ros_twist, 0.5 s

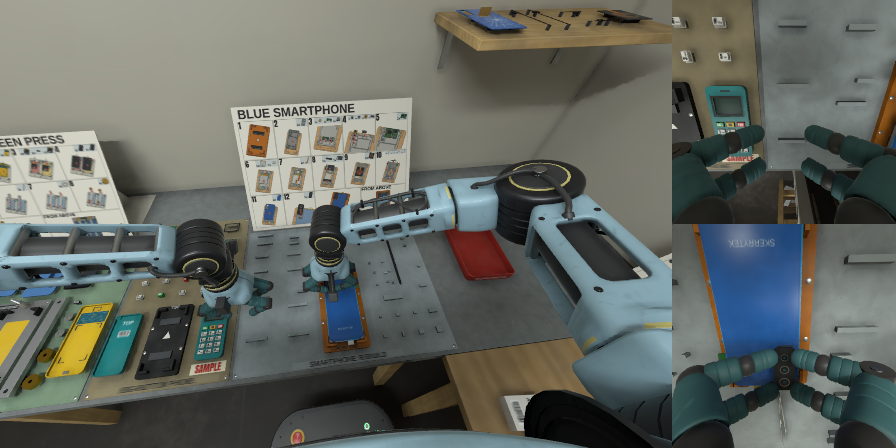R 411 -33 27, 0 0 -100, 2 100 0, 10, tips 19 -13 109, 19 14 109, -19 14 109, -19 -13 110. L 361 157 75, 0 0 -100, -2 -100 0, 34, tips 18 25 110, 19 -25 109, -19 -25 109, -19 25 110. Base. Head -8 50. Camera 130 -9 601, 64 -8 -77, -13 -99 0

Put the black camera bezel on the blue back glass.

right_twist: {linear: {x: 0.001, y: -0.001, z: -0.010}, angular: {x: -0.02, y: 0.00, z: 0.03}}
right_gripper: {position: 0.000}
right_thumb: {thumb_x: 0.000, thumb_y: 0.000, thumb_z: 0.000}
right_index: {index_x: 0.000, index_y: 0.000, index_z: 0.000}
right_middle: {middle_x: 0.000, middle_y: 0.000, middle_z: 0.000}
right_ring: {ring_x: 0.000, ring_y: 0.000, ring_z: 0.000}
left_twist: {linear: {x: 0.000, y: 0.000, z: 0.000}, angular: {x: 0.00, y: 0.00, z: 0.00}}
left_gripper: {position: 0.034}
left_thumb: {thumb_x: 0.000, thumb_y: 0.000, thumb_z: 0.000}
left_index: {index_x: 0.000, index_y: 0.000, index_z: 0.000}
left_middle: {middle_x: 0.000, middle_y: 0.000, middle_z: 0.000}
left_ring: {ring_x: 0.000, ring_y: 0.000, ring_z: 0.000}
cmd_vel: {linear: {x: 0.000, y: 0.000}, angular: {z: 0.000}}
head: {pan: 0.00, tilt: 0.00}
